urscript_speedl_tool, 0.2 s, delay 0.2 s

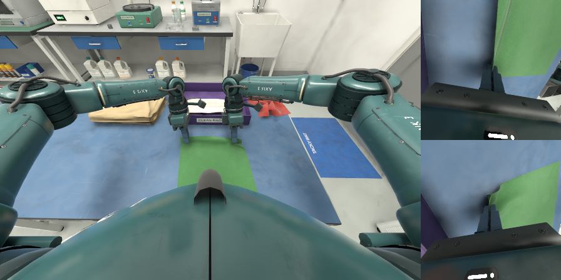R 96 443 357, 9 93 -34, 0 -35 -94, 3. L -95 446 356, 13 93 -34, 0 -34 -94, 2. Base. Head 0 52. Camera 469, 0 78 62, 100 0 0

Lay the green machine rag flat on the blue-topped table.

speedl(in_tool([0.000, 0.000, 0.000, 0.02, 0.00, 0.01]), a=5) # right
rq_move(214) # right
speedl(in_tool([-0.001, -0.002, -0.004, 0.00, 0.00, 0.00]), a=5) # left
rq_move(216) # left
set_base([0.000, 0.000, 0.00])
set_head([0.00, 0.00])
